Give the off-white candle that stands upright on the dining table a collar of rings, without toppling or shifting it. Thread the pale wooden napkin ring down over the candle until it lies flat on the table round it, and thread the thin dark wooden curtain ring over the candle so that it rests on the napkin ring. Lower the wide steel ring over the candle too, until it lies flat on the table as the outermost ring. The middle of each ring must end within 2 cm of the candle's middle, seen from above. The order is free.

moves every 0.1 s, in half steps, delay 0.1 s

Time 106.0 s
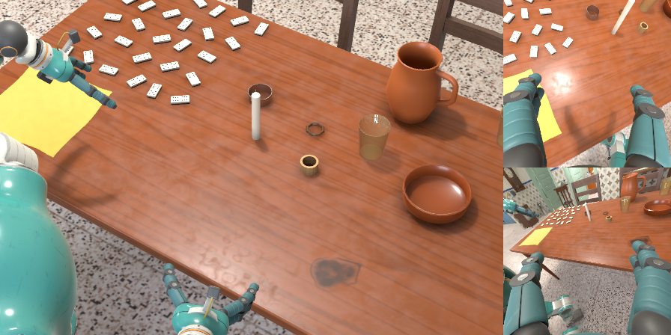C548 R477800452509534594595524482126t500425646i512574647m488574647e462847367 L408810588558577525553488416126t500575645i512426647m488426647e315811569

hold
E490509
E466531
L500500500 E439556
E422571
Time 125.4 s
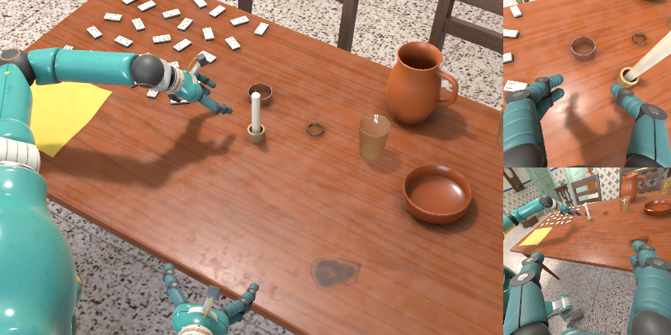C548 R477800453509534593595524482126t500425646i512574647m488574647e462847367 L473842614558571540554503416070t500544646i512457646m488457647e365805598

L555510540500488503500e569450504
L544508536498490501500e557502504
L543508532498490501500e551548500
L541510526498492501500e550558499
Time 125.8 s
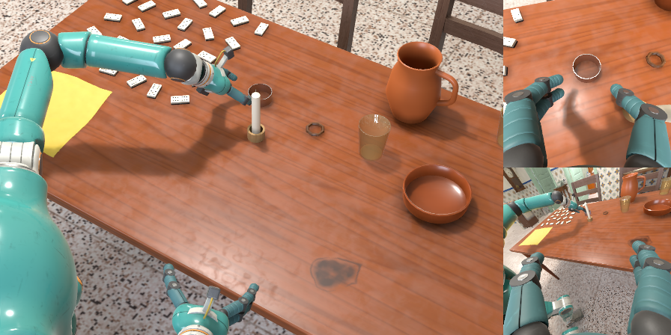C548 R477800452509534593595524482126t500425646i512574647m488574647e463848367 L485844624553572545562504422070t500544646i512457646m488457647e380796599

L535510518498494501500
L519504511
hold
L500500500
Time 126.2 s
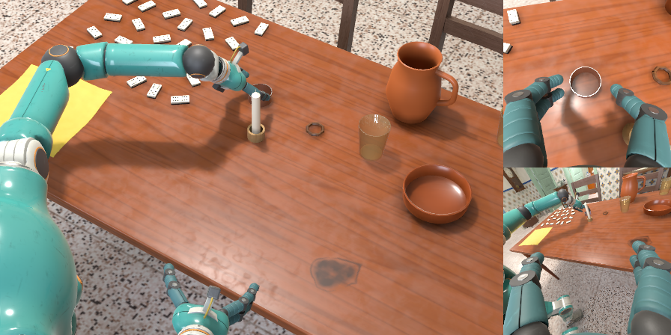C548 R477800452509534593595524482126t500425646i512574647m488574647e462847367 L492846629550573547566503425070t500544646i512457646m488457647e388805599

hold
hold
hold
L507508509
L513518520
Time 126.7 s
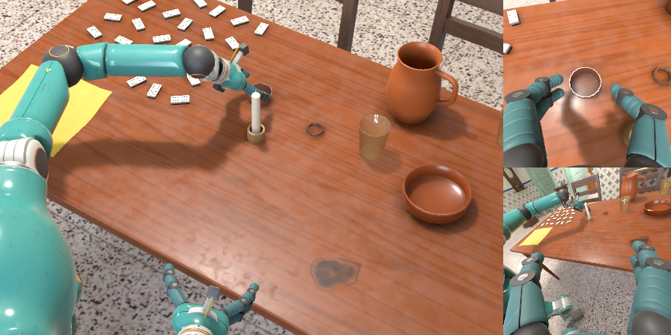C548 R477800452509534594595524482126t500425646i512574647m488574647e462847367 L492846629550573547566503425070t500544646i512457646m488457647e388805599

L515528519
L510532513i500501500
L506530508t500496500i500503500m500503500
L507526505t500498500i500502500m500502500
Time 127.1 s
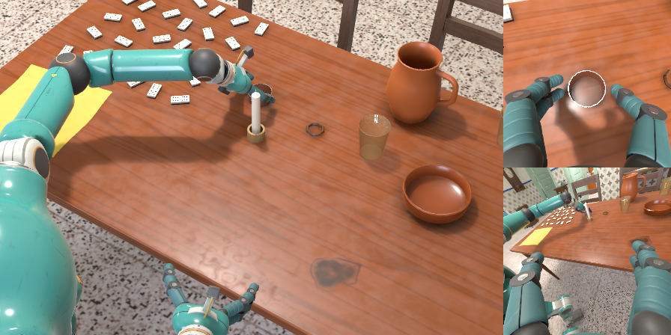C548 R477800453509534594595524482126t500425646i512574647m488574647e462847367 L495851632550573547566503425070t500544646i512457646m488457647e391809598

Lt500496500i500503500m500503500
L500506500t500501500i500500501m500501500
L500500500500498500500t500501500i500499500
L500500500t500495500i500505500m500505500
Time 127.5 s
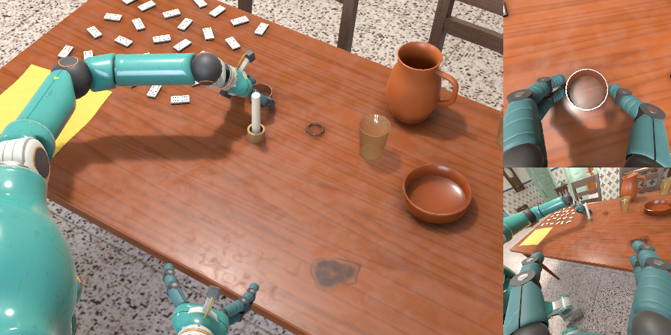C548 R477800452509534594595524482126t500425646i512574647m488574647e462847367 L496854633550573547566503425065t500541646i512460647m488460647e392812597

Lt500495500i500505500
Lt500495500i500505500m500505500
Lt500496500i500505500m500505500
Li500502500m500502500
Lt500494499i500504499m500504499
hold
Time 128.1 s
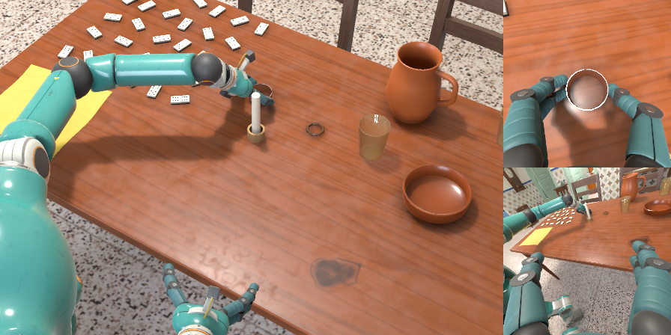C548 R477800452509534594595524482126t500425646i512574647m488574647e462847367 L496854633549573547566503425056t500537646i512464647m488464647e392812597

Lt500493498i500505499m500505499
Lt500494499
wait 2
L500480497
L499458493
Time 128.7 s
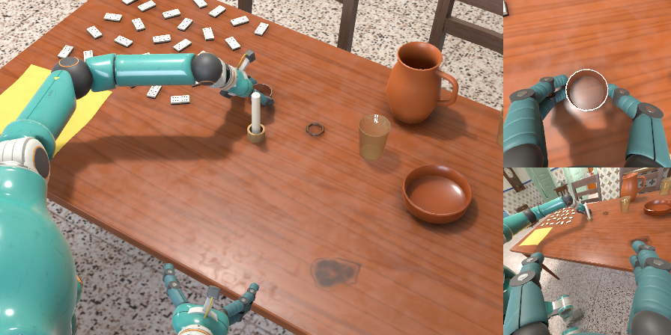C548 R477800452509534594595524482126t500425646i512574647m488574647e462847367 L496854633549573547566503425056t500537645i512464646m488464646e392812597

L499432486
L498420478500502500500
L498406471e501450504
L497402464e500448503
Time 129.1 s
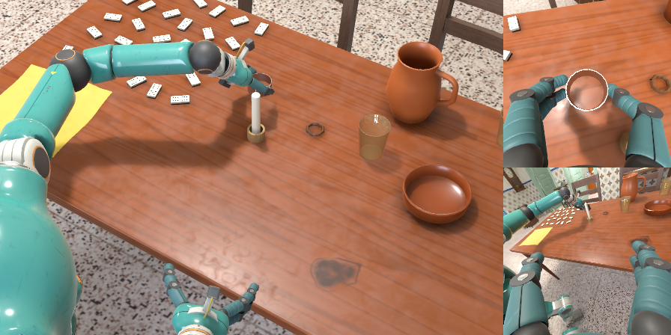C548 R477800452509534594595524482126t500425646i512574647m488574647e462847367 L496842630550573547566503425056t500537645i512464646m488464646e392806598

L496402457502502499500
L497412448
L497430438
L495448427
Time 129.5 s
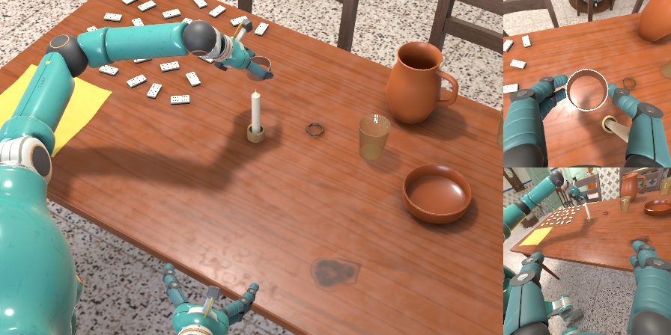C548 R477800452509534594595524482126t500425646i512574647m488574647e462847367 L495821621551572547565504424056t500537645i512464646m488464646e393797599

L493468421500502500500
L495484423
L496496437
L497500454
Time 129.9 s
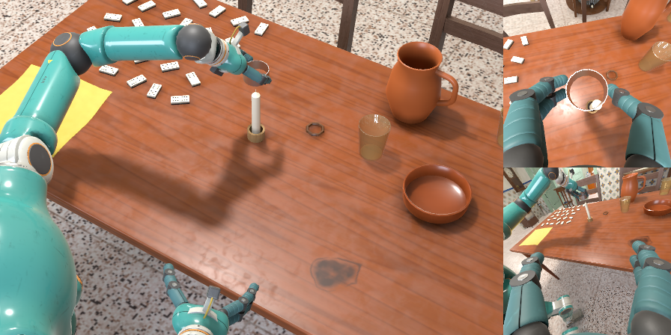C548 R477800452509534594595524482126t500425646i512574647m488574647e462847367 L493814605551572547565504424056t500537645i512464646m488464646e396796598

L498500476
hold
hold
L500502500
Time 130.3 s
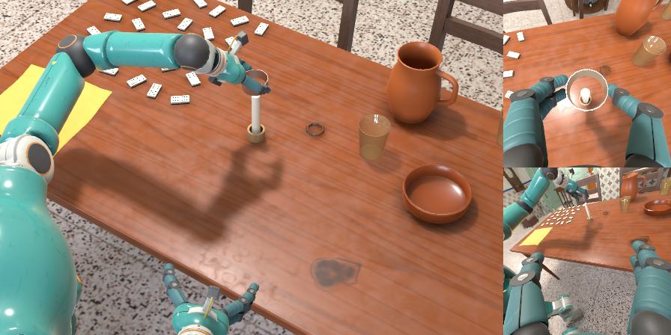C548 R477800452509534594595524482126t500425646i512574647m488574647e462847367 L493813598551572547565503424056t500537645i512464646m488464646e398797598

hold
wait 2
L502516506
L503534510
L502552509e482510504
